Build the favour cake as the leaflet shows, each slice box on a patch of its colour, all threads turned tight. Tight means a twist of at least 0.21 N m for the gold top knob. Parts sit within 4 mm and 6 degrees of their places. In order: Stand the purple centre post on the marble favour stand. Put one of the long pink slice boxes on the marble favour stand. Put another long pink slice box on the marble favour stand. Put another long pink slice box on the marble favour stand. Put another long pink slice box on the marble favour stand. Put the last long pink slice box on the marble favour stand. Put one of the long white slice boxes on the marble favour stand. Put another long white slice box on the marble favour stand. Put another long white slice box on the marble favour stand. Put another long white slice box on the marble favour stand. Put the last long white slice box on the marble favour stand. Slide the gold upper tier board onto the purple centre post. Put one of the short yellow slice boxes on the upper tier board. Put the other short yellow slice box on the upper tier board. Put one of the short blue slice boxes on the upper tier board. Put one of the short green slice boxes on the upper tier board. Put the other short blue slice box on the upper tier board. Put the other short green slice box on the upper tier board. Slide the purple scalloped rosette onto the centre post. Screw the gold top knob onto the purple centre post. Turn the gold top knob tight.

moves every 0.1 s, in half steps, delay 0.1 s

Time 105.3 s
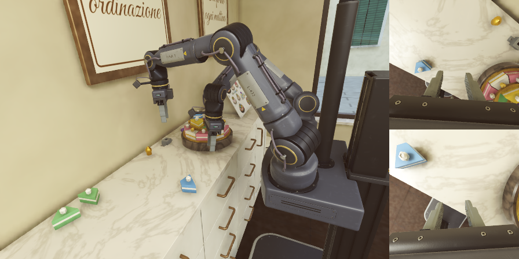C522 R510600444488599499487500599042e562514504 L467566451500600500498500600042e530499404

R420516401499500507500e440552408
R429514412e454550413
R442512427499500507500e467544425
R459506452
R472502468
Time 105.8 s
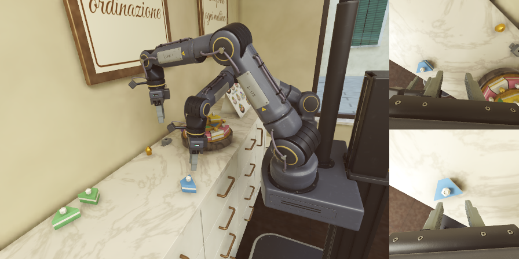C522 R492605420484599499487499599042e548527481 L465565449500600500494500600042e529499403

R484498487
L503498501
hold
hold
hold
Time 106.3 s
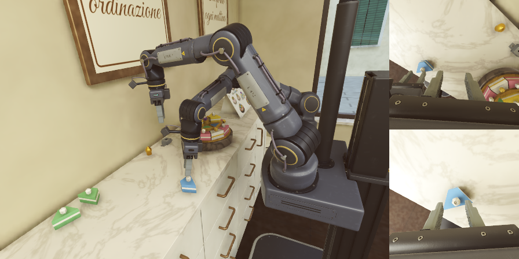C522 R488605415483598498487500599042e546530476 L465565449500600500494500600042e529499403

hold
R504498505 L506498504
hold
hold
L503498501
hold
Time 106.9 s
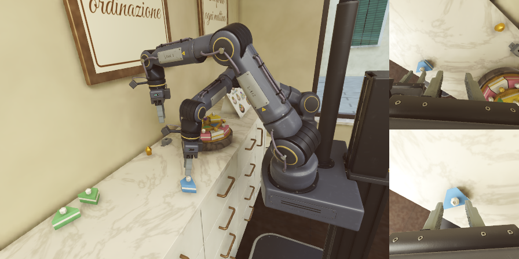C522 R488605416482598498487500599042e546529477 L466565449500600500494500600042e529499403

R503500501
R503512503
R503526503
R503536503
R503536501
R503528501
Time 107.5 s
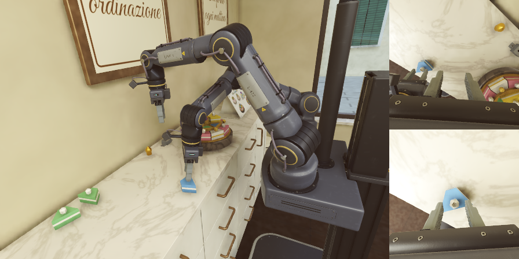C522 R488611416483598498487500599042e545531477 L466565449500600500494500600042e529499403

R503520501500500500472
R503512501
R503506501
hold
hold
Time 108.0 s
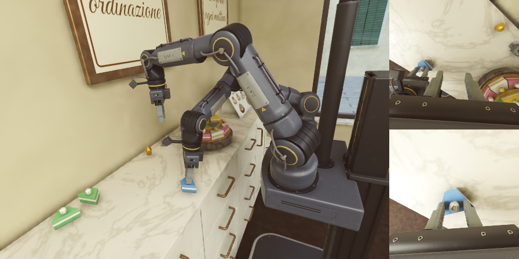C522 R488615416483598498487500599029e544533476 L466565449500600500494500600042e529499403

hold
hold
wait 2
R506482510500502500500 L487506488500500504500
R511466526500506500500 L466516471499500509500
R522454558500514500500e519462553 L437532448498498516500
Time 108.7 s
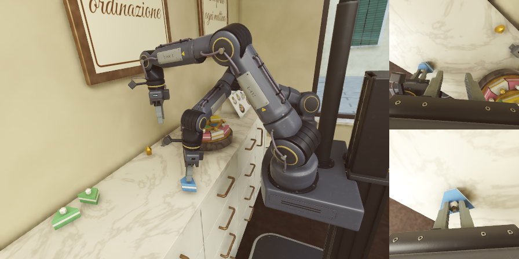C522 R489613418483598498488500599018e545532477 L463566448498600500494500600042e529499403

R532452588501520497500e529454575 L418542432499500520500
R539450610500524496500e541448585 L403548421498500522500
R542450617500526496500e550448585 L395550413499500524500
R544452618500526496500e558452582 L395550413497500525500
R545452620500526496500e562454578 L395548413498500527500
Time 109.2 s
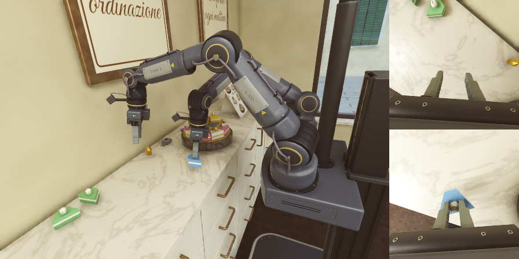C522 R497601442484599501507500600018e554520495 L440578429481598499494500600042e523503399

R544452623500528496500e569458573 L393550412498500527500
R542452619500528496500e572462565 L395548413500500526500
R542452619500528496500e574466558 L395548413500500526500
R544452618500526496500e576470553 L396546415498500527500
R544456618500526496500 L397548417497498525500
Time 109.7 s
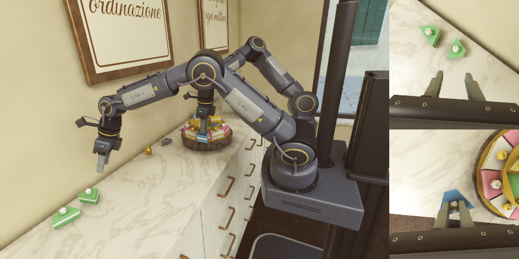C522 R507589473488599505531499595018e573509513 L412591406460592498494500600042e511513394

R546460624500528496500 L396548415497498525500
R545466624500528496500 L406542424499500524500
R543472616498526496500 L423532439499500520500
R539476605498524496500 L445522456500500515500
R531480587498520496500 L464514471500500511500
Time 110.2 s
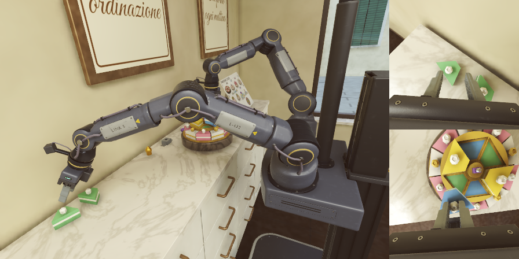C522 R518580503493600506553499585018e593502522 L388603387444583496493500600042e498531387

R524486564501514497500 L481506486
R517490541502510499500e515502511
R510496520e504504509
R505498507500502500500
hold
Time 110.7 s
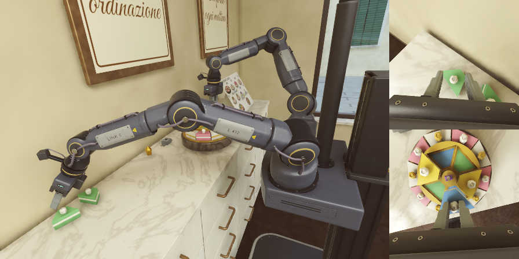C522 R522578515495600507561498579018e600501525 L385604384441581496493500600042e495537386

hold
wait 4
R504522500 L504504500
R506544500 L505512502
R506554500497500499500 L503522503500502500500
R503546501 L503524501
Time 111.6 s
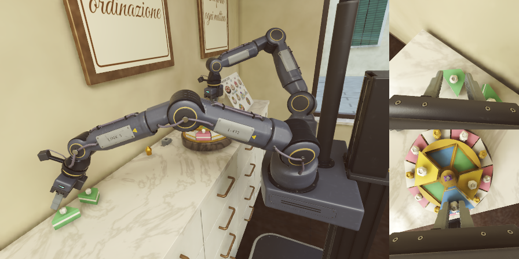C522 R522582515495600507561498579018e599502525 L385606384441581496493500600042e495537386

R501532502 L503524501
R499516503502500504500 L504522500
R504508500506500510500 L503518501
R509506496509500516500 L502512499499502503500
R509504496508500514500 L503506501
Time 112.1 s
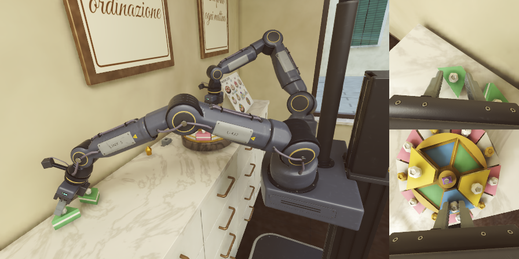C522 R522590515493599507561499579018e598503526 L385612385441581496494500600042e494540386

R506504500503500507516 L504504500500500500472
R503502501 L503504501
hold
L503500501
hold
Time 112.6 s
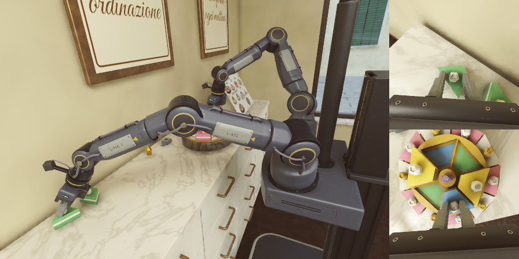C522 R523591515486598511561500579027e601501525 L385614385441581496494500600025e494541386

hold
hold
hold
R502480504 L509480507
R500462515501500502500 L519458516500502500500
R491458551504502505500 L539434536500506500500
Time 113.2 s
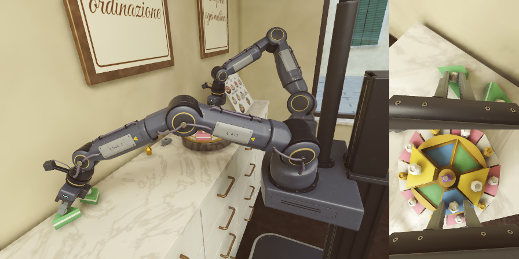C522 R523590515486598511561500579034e602501525 L385613385441581497494500600018e494539386

R483470591505502507508 L560426557499510498500
R476490620505502507500 L577430577497512499500
R475508634507504508500e491528536 L587442585497514499500
R474522632508504510500e486536540 L592462588497516499500
R474528632508504510500 L596472592499516498500
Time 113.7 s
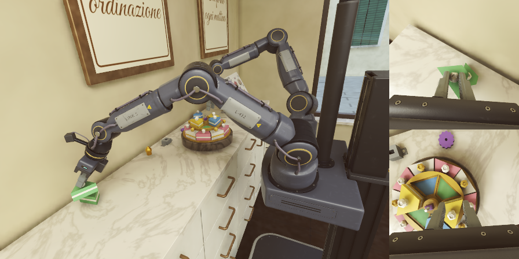C522 R518585538482597515563500578034e603503529 L400597400441581501503501600018e507518390

R473530630508504510500 L597478594498514496500
R472532632508504510500 L598478596498516496500
R473532630508504510500 L597480594497516499500
R473530630508504510500 L596480592497516499500
R473530628508504510500 L596480592497516499500
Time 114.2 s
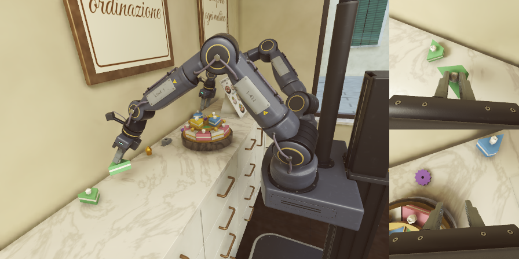C522 R510593573475594522565500576042e598514539 L425591425442581508517503598018e523503398

R473532628510504509500 L596480592499516498500
R473532628510504509500e460586540 L596480592498516496500
R471528624508504510500 L596480592497514497500
R475526612508504510500 L596480592497514499500
R478522593507502508500 L599480593497516499500
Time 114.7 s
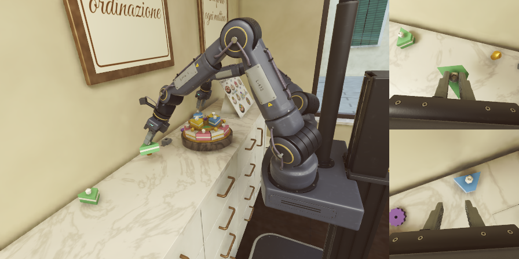C522 R503601606469591528568500573042e588534549 L450586449445583514531504595018e537495405

R485514563507502506500 L597478590497516499500
R489508537 L595480589497516499500
R493502516 L596480590497516499500
L596480592499516498500
L596478592500516500500
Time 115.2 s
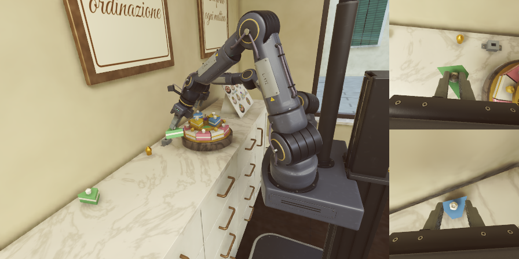C522 R500605622466588532569500572042e578550550 L475581473448583519544507590018e550491411

R501496497 L596480590498516501500
L596482590497516499500
L591486586497514499500
L583492576499514498500
L569498563500512500500
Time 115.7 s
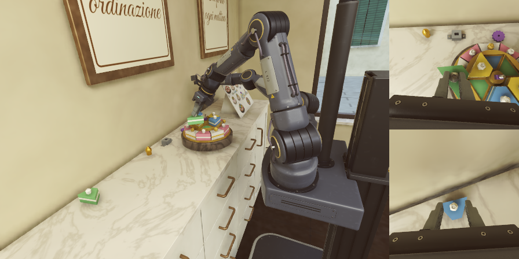C522 R500605622466588533569500572042e578550550 L499577497451584524556508583018e559492420

L551500546500508500500
L533500528500506500500
L517500515
hold
L501498497
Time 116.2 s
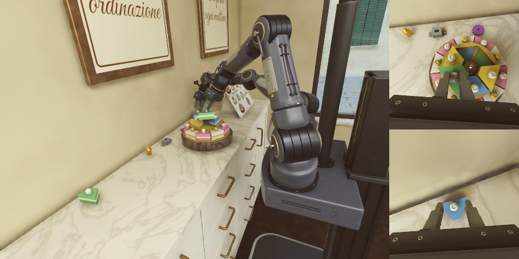C522 R500605622466588533569500572042e578550550 L511577509453584527561509579018e563494426

hold
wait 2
R502496495 L500498496
R501496493 L500498494
hold
hold
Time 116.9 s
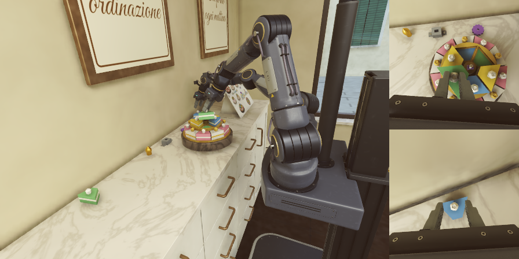C522 R500605622466588533569500572042e578549550 L511577509453584527561508579018e563494425

hold
R500506496 L498520496
R502514495 L497542497498500501500
R502522495 L497554499
R501522497 L500546500
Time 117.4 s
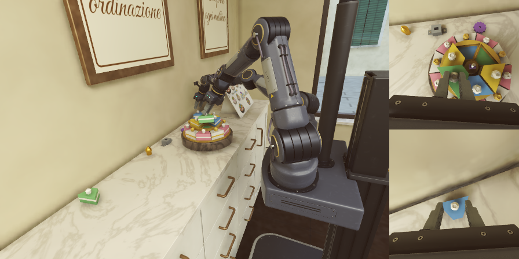C522 R500607622466588533569500572042e578550550 L510582508453584527561509578018e563494427

R500522496 L502532499502500499500
R500522496 L502518499504500500500
R502518495 L502508495511500500500
R503514497 L503506490518500501500
R503508497 L500504489515500500500
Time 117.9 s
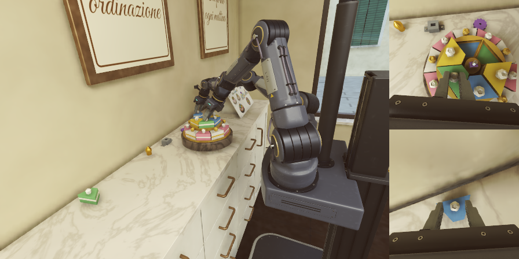C522 R499613621466588533569500572042e579552551 L510589509453583531561505579018e564496431

R501506497500500500472 L501502493507500501516
R501502497
R501500497 L501502497500500500500
R501498497
hold
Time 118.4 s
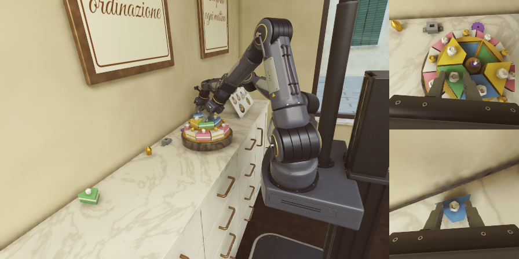C522 R500614622466588532569500572034e579553551 L511590508453581536561501579034e566495430

L500498496
hold
hold
hold
R503480486 L498478494
R502462469501498502500 L488460487500496500500
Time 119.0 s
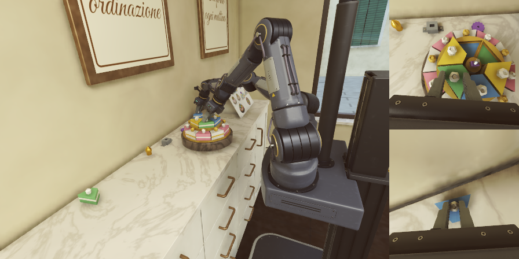C522 R499614621466588532569500572018e579553551 L510590508453581535561501579034e565495430

R501446435503498503500 L458458461499488498500
R500444400e547406487 L428472435499480498508
R498444380501496502500e543402474 L405494416499476498500
R500446373502496504500e535406464 L400510409498474496500
R501448372502496504500 L400518409498472496500
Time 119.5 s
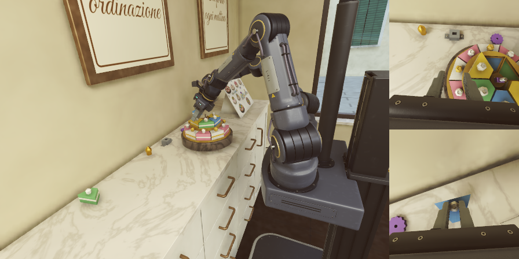C522 R499601600463587534568500574018e588532548 L494583494450582528549501587042e560493422

R499446371502496504500 L400520409498472496500
R500446373501496502500 L400520409499472498500
R499446371501496502500 L397520408499472498500
R499448371501496502500 L399520407499472498500
R498450369502496504500e515454453 L399520407498472496500
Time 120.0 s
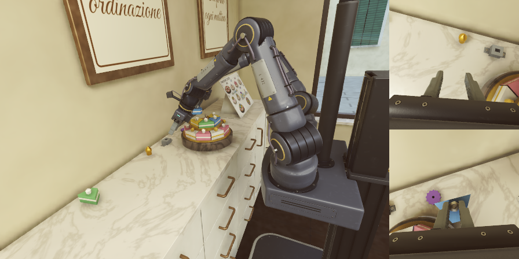C522 R499588568459585534565501576018e595511535 L468589471447584514526501597042e548494420

R500456368502496504500e510464457 L400520409500472496500
R500464368502496504500e505468459 L398520410501472497500
R498472384 L401518411501474497500
R499478403501498502500 L400518409499474498500
R501484428501498502500 L399520407499472498500
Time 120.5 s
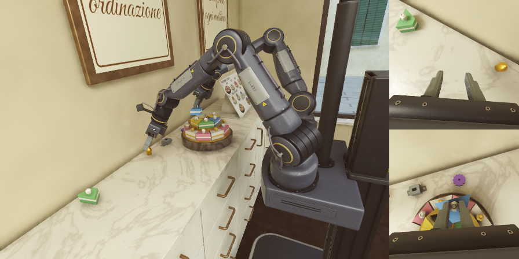C522 R499579536456583534563501578018e597501524 L441595448448586501502500600042e532501417

R503488454 L401520411501472497500
R502494478 L403518412501472497500
L400520409501472497500
L404518414501474497500
L407518415501474497500
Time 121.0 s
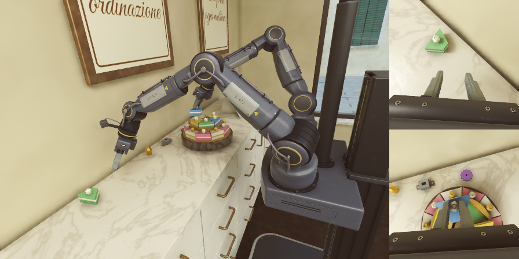C522 R499577528455583534563502578018e597499520 L415600425453587488476500597042e514514414

L417516424502476499500
L430514436500480500500
L451508455500486500500
L469504472500492500500
L486500486501496502500
